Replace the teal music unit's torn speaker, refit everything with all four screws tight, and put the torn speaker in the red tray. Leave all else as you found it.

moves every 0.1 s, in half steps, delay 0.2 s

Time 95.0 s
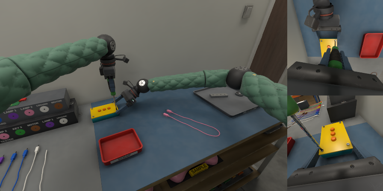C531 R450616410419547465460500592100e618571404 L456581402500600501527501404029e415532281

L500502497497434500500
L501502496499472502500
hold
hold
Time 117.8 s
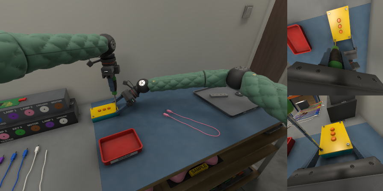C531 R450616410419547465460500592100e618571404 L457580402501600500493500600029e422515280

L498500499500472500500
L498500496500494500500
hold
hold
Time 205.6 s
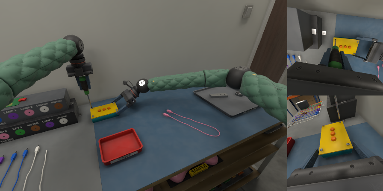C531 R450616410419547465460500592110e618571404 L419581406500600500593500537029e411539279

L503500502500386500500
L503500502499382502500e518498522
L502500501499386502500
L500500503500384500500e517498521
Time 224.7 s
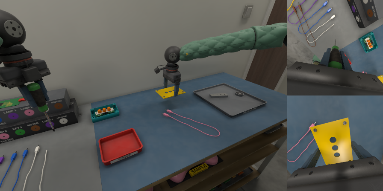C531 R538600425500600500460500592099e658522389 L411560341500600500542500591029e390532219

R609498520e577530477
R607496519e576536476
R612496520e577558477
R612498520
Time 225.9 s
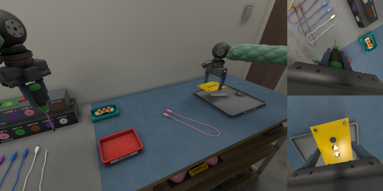C531 R606600440500600499460500592099e710549368 L412559341500600500542500591029e390532219

R541538507
R522546502
R507542498
R500524497 L500498497
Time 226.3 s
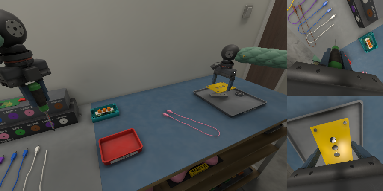C531 R620606443500600499460501592099e718556363 L412559341500600500542500591029e390533219

R500506497
R500496497502498501500
hold
R500494497500500500500
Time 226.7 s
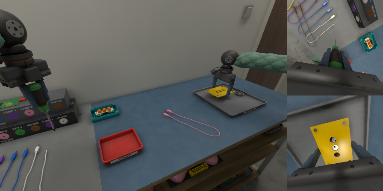C531 R621612443500600499460501592099e718558362 L412560341500600500542500591029e390533220

hold
hold
hold
R500496497
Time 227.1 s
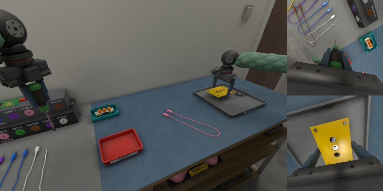C531 R621612443500600499460501592099e718558362 L412560341500600500542500591029e390533220

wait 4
R497496498
R495496496
hold
hold
R500498497
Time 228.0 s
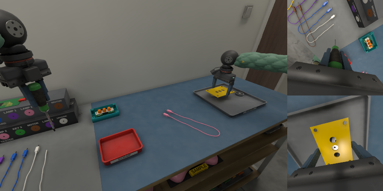C531 R620612443500600499460501592099e718558362 L412560341500600500542500591029e390533220

R500510497
R500524497
R500526497
R500518497
R500506497
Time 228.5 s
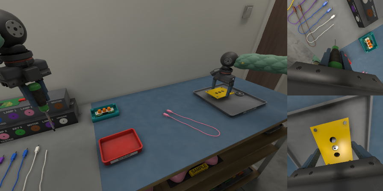C531 R620615443500600499460501592099e718559362 L412560341500600500542500591029e390533220

hold
hold
R500498497
hold
hold
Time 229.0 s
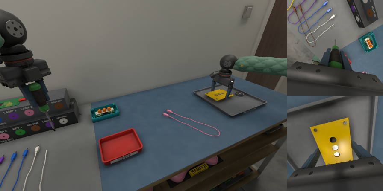C531 R620618443500600500460501592099e718559362 L412560341500600500542500591029e390533220

R498498499500500500508
hold
R500498497500500500510
R500498497500500500503
hold
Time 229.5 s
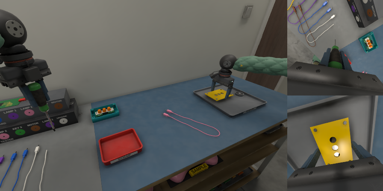C531 R620618443500600499460501592105e718559363 L412560341500600500542500591029e390533220

R500494497502500501507
hold
hold
hold
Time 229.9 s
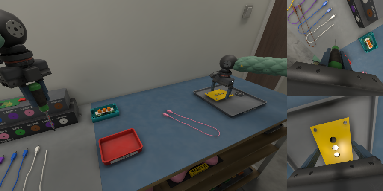C531 R620618443500600500460500592102e718560362 L412560341500600500542500591029e390533220

hold
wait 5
R500468497
R497438498500500500460
R482422493500500500460
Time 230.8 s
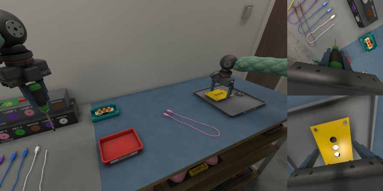C531 R620618443500600500460500592110e718560362 L412560341500600500542500591029e390533220

R462428490500500500460
R433448485500500500471
R407470479
R389488475
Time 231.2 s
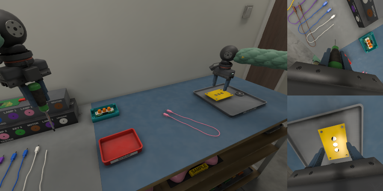C531 R615604442500600500460500592065e716556364 L412560341500600500542500591029e390533219

R374494471e416452561
R370496471e407452562
R370496471500500500500e401452559
R372496472e395458557
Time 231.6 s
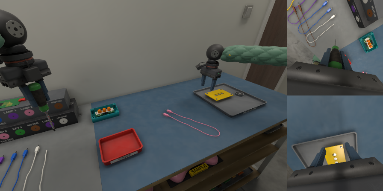C531 R591602437500600500460500592062e704548373 L412560341500600500542500591029e390533220

R373496473e392464555
R370496471e386466553
R370498471e382468549
R372496472e378472544
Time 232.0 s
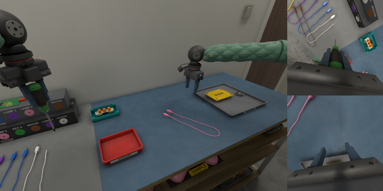C531 R564602431500600499460501592062e685539384 L412560341500600500542500591029e390533220

R373496473e376478540
R373496473e373480534
R374496471
R372496472
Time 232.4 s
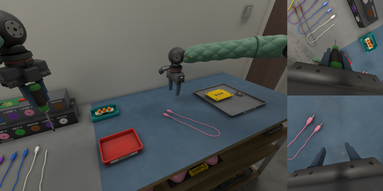C531 R537602425501600499460501592062e662532392 L411560341500600500542500591029e390532219

R372498472
R373496473e366494514
R376498473e364494507
R372494472
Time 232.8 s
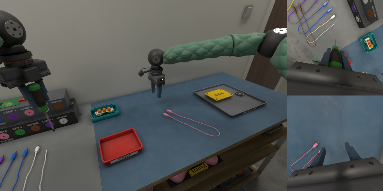C531 R510602420501600499460501592062e637529396 L411560341500600500542500591029e390532219

R373496473
R375498474
R375498474e360516486
R373496473e357514478
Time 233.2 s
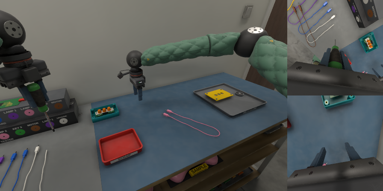C531 R483601414501600499460501592062e611528396 L411560341500600500542500591029e390532219

R376496473
R376498473
R383498476
R405504481
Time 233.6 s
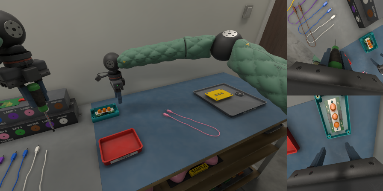C531 R456602408501600499460501592062e584529392 L411560341500600500542500591029e390532219

R433510488
R467526494
R487536497
R500526500
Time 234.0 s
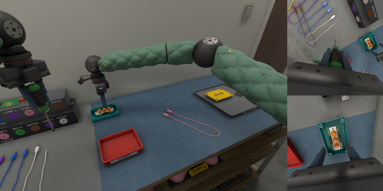C531 R438604404501600499460501592062e564533385 L411560341500600500542500591029e390532220

hold
hold
R502496497
hold
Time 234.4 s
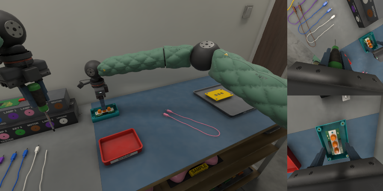C531 R437609404500600499460501592062e562537385 L411560341500600500542500591029e390532220

hold
R504498501
R506498502
hold
hold
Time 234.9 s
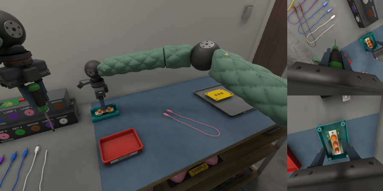C531 R437609404500600500460500592062e562537385 L411560341500600500542500591029e390532220

hold
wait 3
R504516498e481516495
R504536498500502500500e481528498
R504544498
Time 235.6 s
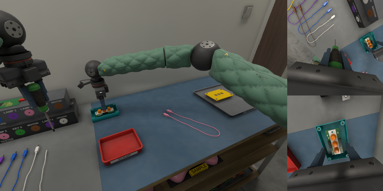C531 R437609405500600500460500592062e562537386 L411560341500600500542500591029e390532220

R503540500
R503522500
hold
hold
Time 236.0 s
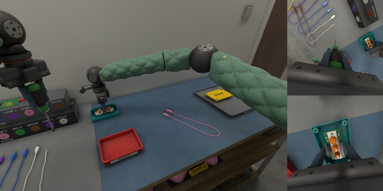C531 R437617404500600499461501592062e562540386 L411560341500600500542500591029e390532220

R504496498500500500482
hold
hold
hold
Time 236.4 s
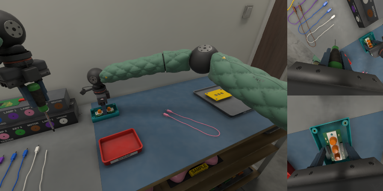C531 R437618404500600499461501592062e562540386 L411560341500600500542500591029e390532219

R503496500
hold
R503496500502500501492
hold
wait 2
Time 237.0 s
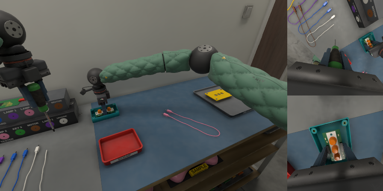C531 R437618404500600500461500592049e562540386 L411560341500600500542500591029e390532220

R503476500
R504456495
R508450486
R516464474
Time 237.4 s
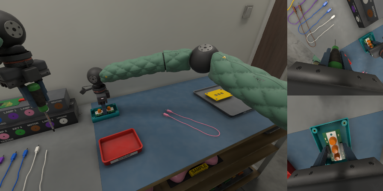C531 R437616404500600500461500592049e562540386 L411560341500600500542500591029e390532220

R526480454
R537490435
R545496418e523484506
R548498411e525482504
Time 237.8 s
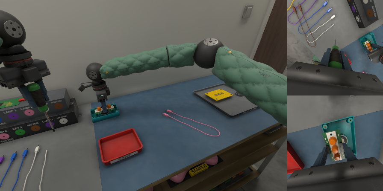C531 R441610398500600500461500592049e566535387 L411560341500600500542500591029e390532220

R544500420e517490504
R536506436e508502503
R525522456e499514504
R516536474
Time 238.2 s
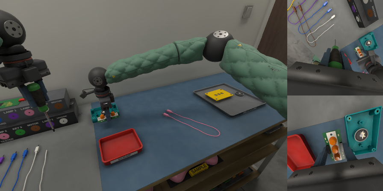C531 R450610381500600501461499592049e574528388 L411560341500600500542500591029e390532219

R507544488
R504544495
R502534497
R503518500
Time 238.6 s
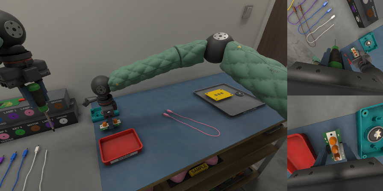C531 R452619376500600500461500592049e575530389 L411560341500600500542500591029e390532220

R503506500
hold
hold
hold
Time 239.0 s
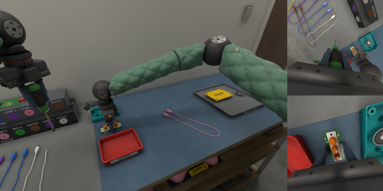C531 R452623376500600500461500592049e574533390 L411560341500600500542500591029e390532220

R503498500
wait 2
R503498500500500500507
hold
R503500500500500500510
hold
R501498498500500500503
hold
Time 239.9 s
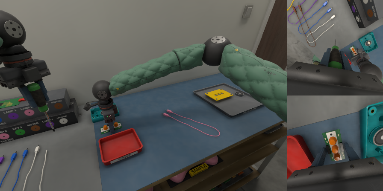C531 R452623376500600500461500592059e574534390 L411560341500600500542500591029e390532220

hold
R504496498
hold
R503496500
hold
R503484500
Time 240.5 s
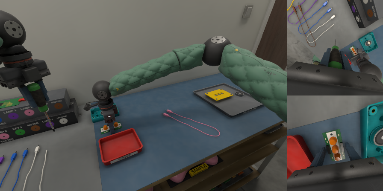C531 R452623376500600500461500592062e574533390 L411560341500600500542500591029e390532220

R503460500
R499440504
R496434512e490482490
R488444528
R477464548
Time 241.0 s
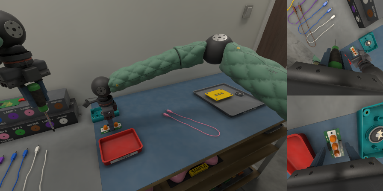C531 R452618376501600500461501592062e575531389 L411560341500600500542500591029e390532220

R464484571
R456494590
R455498592
R462496580502498501500
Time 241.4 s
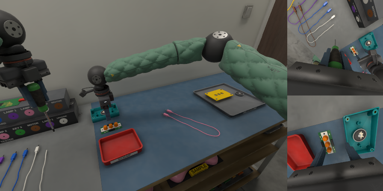C531 R447609386501600500461501592062e572530388 L411560341500600500542500591029e390532220

R472500557
R485506532
R496508515e471518492
R501504506e477516494
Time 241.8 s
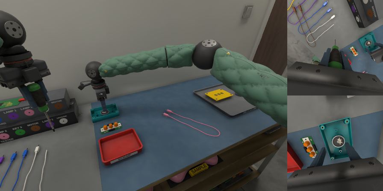C531 R438609403501600499460501592062e564536386 L411560341500600500542500591029e390532220

hold
hold
hold
hold
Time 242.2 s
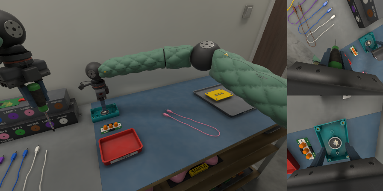C531 R437611405500600500460500592062e562537385 L411560341500600500542500591029e390532220

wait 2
R504516498
R504536498
R503546500
R503538500
R503522500
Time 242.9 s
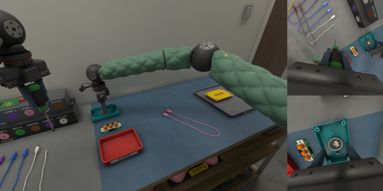C531 R437615404500600500460500592062e562539386 L411560341500600500542500591029e390532220

hold
hold
R502496497500500500483
hold
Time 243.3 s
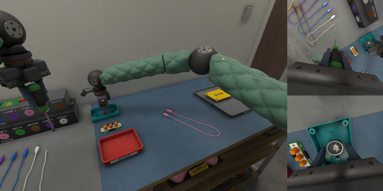C531 R437621405500600500460500592062e562542387 L411560341500600500542500591029e390532220

hold
R503496500
R503496500500500500494
hold
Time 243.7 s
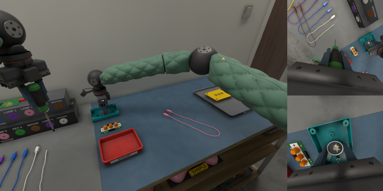C531 R437620404500600500460500592049e562542387 L411560341500600500542500591029e390532220

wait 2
R503470500
R504446498
R515434494
R529444490
R553460481e538478510
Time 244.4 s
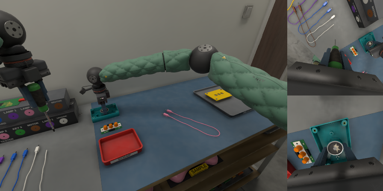C531 R437615404501600500460500592049e562539386 L411560341500600500542500591029e390532220

R575482473e557480518
R597490465e580482525
R612496459e591486527
R619496457e598488525
